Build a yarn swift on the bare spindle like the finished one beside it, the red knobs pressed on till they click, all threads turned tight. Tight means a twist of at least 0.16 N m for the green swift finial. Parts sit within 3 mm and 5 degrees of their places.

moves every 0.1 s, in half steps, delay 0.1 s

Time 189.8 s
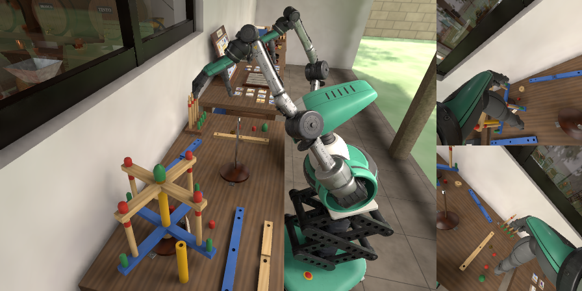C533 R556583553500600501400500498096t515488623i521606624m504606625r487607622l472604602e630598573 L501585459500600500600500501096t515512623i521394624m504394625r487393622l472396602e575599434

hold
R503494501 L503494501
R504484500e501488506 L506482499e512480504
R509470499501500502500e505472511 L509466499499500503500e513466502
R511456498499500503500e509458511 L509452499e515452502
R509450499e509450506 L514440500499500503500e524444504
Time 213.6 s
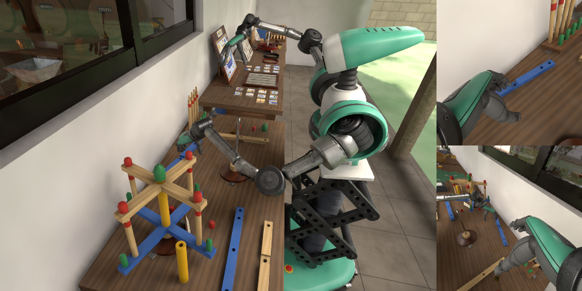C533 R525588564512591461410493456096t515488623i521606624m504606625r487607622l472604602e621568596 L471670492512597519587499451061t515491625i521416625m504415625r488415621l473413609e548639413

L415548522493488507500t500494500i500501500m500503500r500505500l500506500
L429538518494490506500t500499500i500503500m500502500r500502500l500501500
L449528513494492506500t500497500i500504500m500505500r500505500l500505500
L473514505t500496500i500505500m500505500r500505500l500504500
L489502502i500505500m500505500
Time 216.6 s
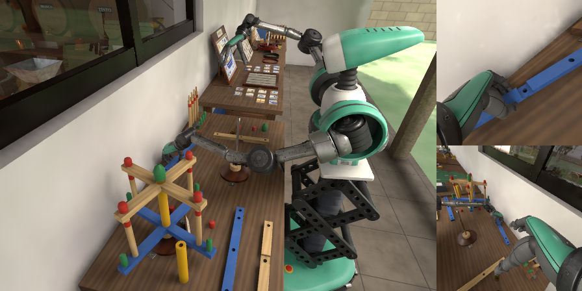C533 R525588564512591461410493456096t515488623i521606624m504606625r487607622l472604602e621568596 L457682496507599515590500457024t517473624i520433625m503434625r488435621l473436609e545634430

L502480499
L502494499
Lt500472489m501510496r500503500
hold
L508488497t499473490i500517495
L522468491501502497500e499504465
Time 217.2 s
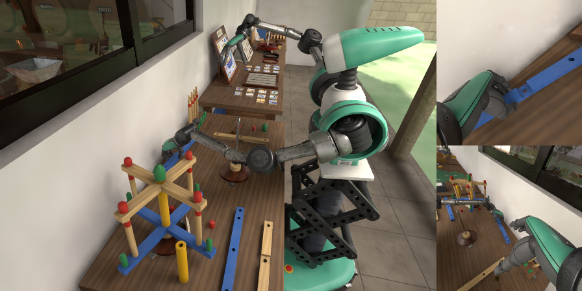C533 R525588564512591461410493456096t515488623i521606624m504606625r487607622l472604602e621568596 L457680496507599515590500457024t517472624i520433625m504434625r487435622l472436609e545634429

L542446484501502494500e501506445
L558426476502502492500
L566412473502502492500t498474491i500516495m501509497r501504499
L569408471502502492500
L569408471502504492500t497475491
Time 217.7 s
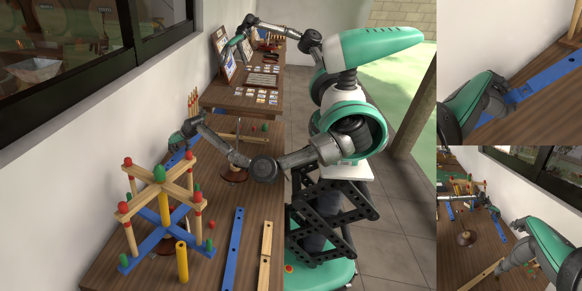C533 R525588564512591461410493456096t515488623i521606624m504606625r487607622l472604602e621568596 L470663491512598516590496456024t517473624i520433625m504434625r488435622l472436609e546635414

L569410471501504490500i500515495r500503499
L569410471501502490500t498475491
L569408471501502490500
L569406471501504490500
L569406471501504490500e496470474
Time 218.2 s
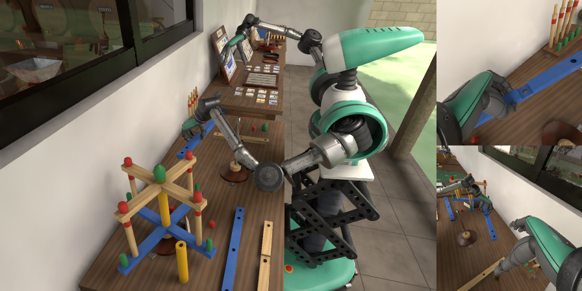C533 R525588564512591461410493456096t515488623i521606624m504606625r487607622l472604602e621568596 L490638483520597517588490453024t516473624i520434625m504435625r487435621l472436609e546631405

L569408471501502490500e495468477
L569408471502502492500
L570410473502502492500e492460479
L570408473502502492500e494438464
L575418472501496497500e503426444
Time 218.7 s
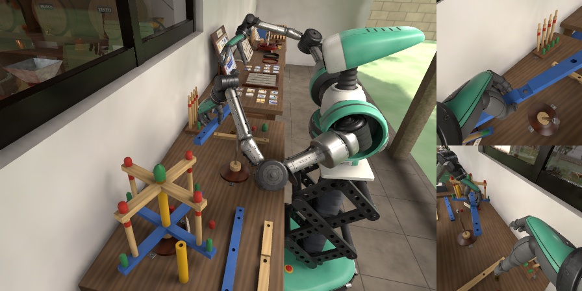C533 R525589564512591461410493456096t515488623i521606624m504606625r487607622l472604602e621568596 L506617477525595518587486452024t516473624i520434625m504435625r487435621l472436609e545621398

L581436475503490508500t497474491l499501500e514440439
L577470483503484517500e520472450
L558504495502480522500e520496464
L537524503500480523500
L523530507500484519500
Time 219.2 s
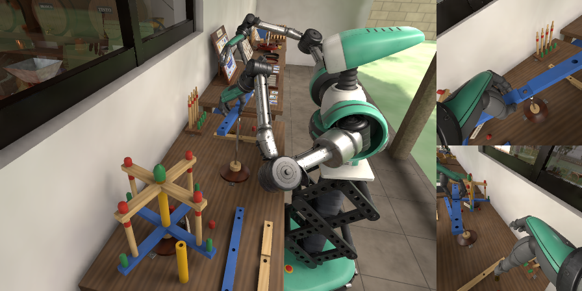C533 R525588564512591461410493456096t515488623i521606624m504606625r487607622l472604602e621568596 L523609473511597521593498463025t515474624i520434625m504435625r487435621l471436609e549614386

L515520505500490512500
hold
hold
L500498500500500500500m500508497l501502500
hold
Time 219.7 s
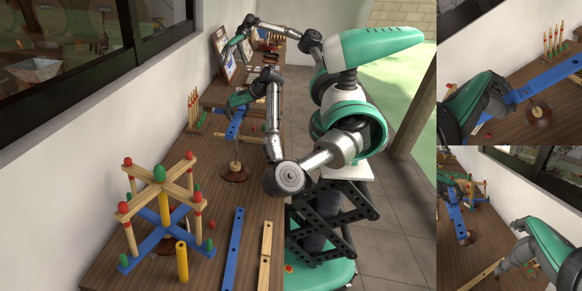C533 R525588564512591461410493456096t515488623i521606624m504606625r487607622l472604602e621568596 L525613474502598521595505469025t515474624i520434625m504435625r487435621l472436609e550615385

hold
L500500500
L500502500499496498500
L498504501497492495500
L499502503497492495500
L499504503498494497500
L500506500
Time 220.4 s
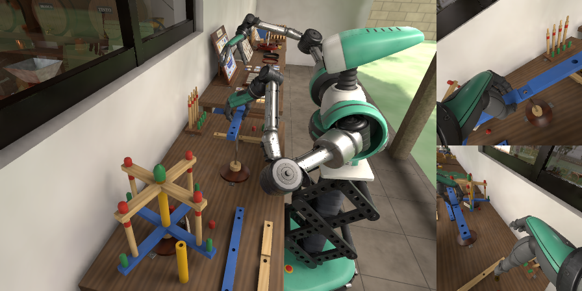C533 R525588564512591461410493456096t515488623i521606624m504606625r487607622l472604602e621568596 L525614474504598519597501474025t515474624i520434625m503435625r487435621l472436609e549615387

L500510500
L502510499
L502510499
L500510500
L500512500
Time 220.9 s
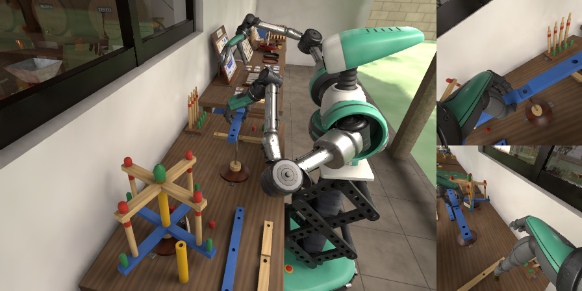C533 R525588564512591461410493456096t515488623i521606624m504606625r487607622l472604602e621568596 L525617474504598519597501475025t515474624i520434625m503435625r487435621l472436609e550616386

hold
L502502499
hold
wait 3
L498498501502502499500
L498500501
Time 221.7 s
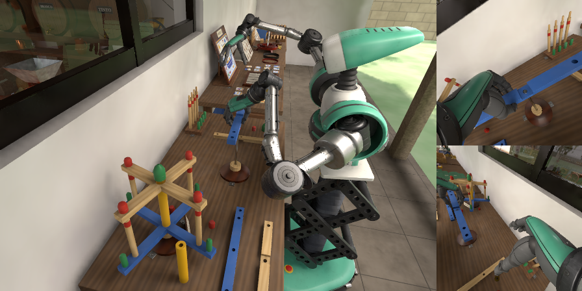C533 R525588564512591461410493456096t515488623i521606624m504606625r487607622l472604602e621568596 L525618474504598520597501474025t515474624i520434625m503435625r487435621l472436609e550617386

L498506501
L501514502
L500532500
L500548500
L501570502t500472490r501505498l501502500
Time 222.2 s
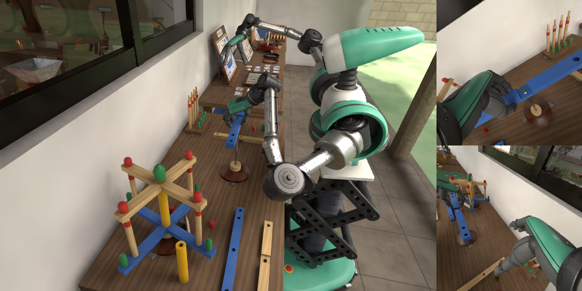C533 R525588564512591461410493456096t515488623i521606624m504606625r487607622l472604602e621568596 L524623474505598520596501474025t514474624i520435625m503434625r487434622l472437609e552620383

L501578502
L502584499
L502584499t500473491r500504499l499500500
L500584500e528520478
L500584500
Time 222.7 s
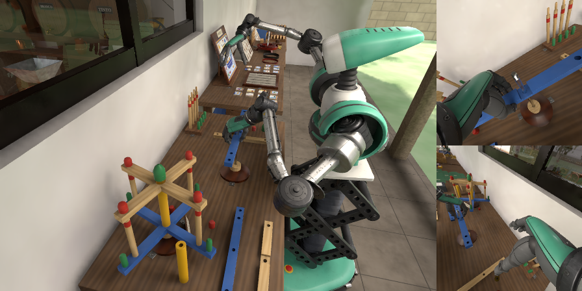C533 R525588564512591461410493456096t515488623i521606624m504606625r487607622l472604602e621568596 L525646474505598520596501473025t514474624i520434625m503434625r488435621l472438609e560627378

L501584502
L503584501
L502578499
L500572500t501473491i500513496m501508497
L500554500
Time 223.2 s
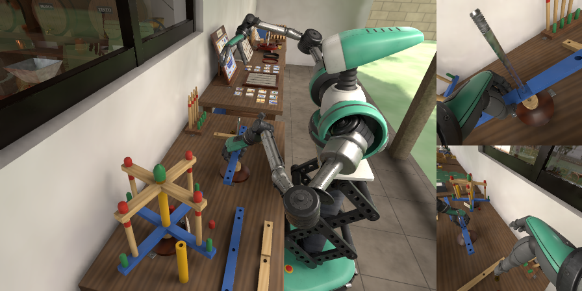C533 R525588564512591461410493456096t515488623i521606624m504606625r487607622l472604602e621568596 L525665474505598520596501473025t514474624i520435625m503434625r487435621l472437609e566633375

L501538502
L500528500
L500524500t501480494i500510498m500506498r500503499
L503514501t500493498i500503499m500502499r500501500
Lt500501500i500499500m500499500r500499500l500499500
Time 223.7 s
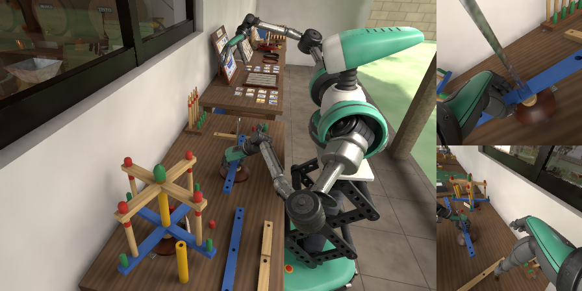C533 R525588564512591461410493456096t515488623i521606624m504606625r487607622l472604602e621568596 L525675474505598520596501473025t514474624i521434625m504434626r487434621l472437609e568635375

Lt499501500m500499500r500498500l500498500
L500498500t500502500i500498500m500498500r500498500l500497500
Lt500502500i500498500m500497500r500497500l500497500
Lt500503500i500497500m500497500r500497500l500497500
Li500499500r500497500
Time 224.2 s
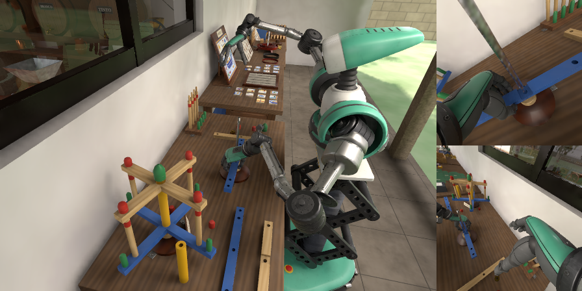C533 R525588564512591461410493456096t515488623i521606624m504606625r487607622l472604602e621568596 L525675474505598520596501473031t514477624i521431625m504431626r487432622l472434609e568635375

L499494498i500498500m500497500r500497500l500491500
L499472494t501506500i500493500m500492500r500492500l500487500
L498448485499500498500t501505500
L493438459488506489500e491452482
L488438432477514479500i500498500
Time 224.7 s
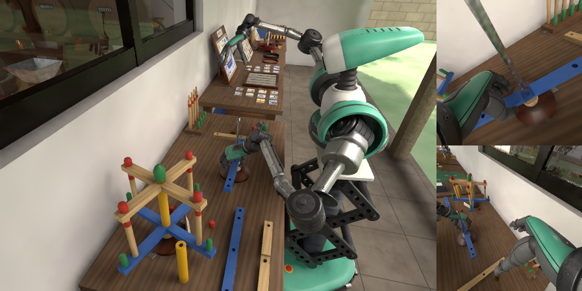C533 R525588564512591461410493456096t515488623i521606624m504606625r487607622l472604602e621568596 L525668472506598519596500473045t515483624i521424625m504423626r487423622l473421609e567630373

L484446413468520471500
L483456405463524467500
L484460402462528465500
L485462401461530468500
L486464402459530469500
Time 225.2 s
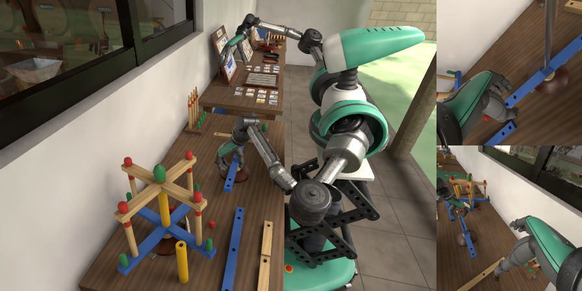C533 R525588564512591461410493456096t515488623i521606624m504606625r487607622l472604602e621568596 L521656448532594486585465460047t515484624i521423625m504422626r487422622l473420609e564619370

L488466401460530470500
L495470397466522472500
L503476392474508476500e515468479
L515486387485488483500e544458456
L526492383494470490500e572456441
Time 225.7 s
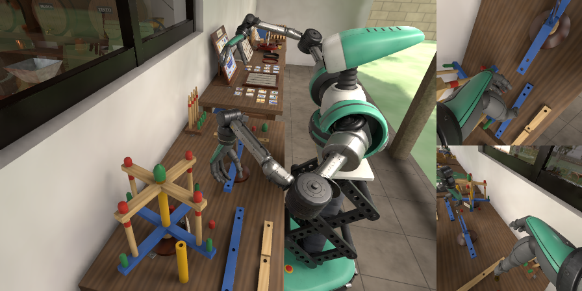C533 R525589564512591461410493456096t515488623i521606624m504606625r487607622l472604602e621568596 L521647420548576456567436462047t515484624i521423625m504422626r487422622l473420609e567612366

L535498382501456494500
L537502382509450499500
L533510383510452505500
L523518386510458513500
L506534393511476526500
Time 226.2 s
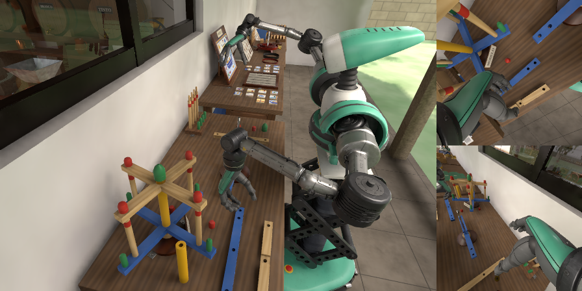C533 R525588564512591461410493456096t515488623i521606624m504606625r487607622l472604602e621568596 L530648390561577482576437486047t515484624i521423625m504422626r487422622l473420609e594597353

L490550400510492539500
L477564411511504548500
L470574422512508554500
L465580432513508555500e546494502
L464582442512506554500e528512499
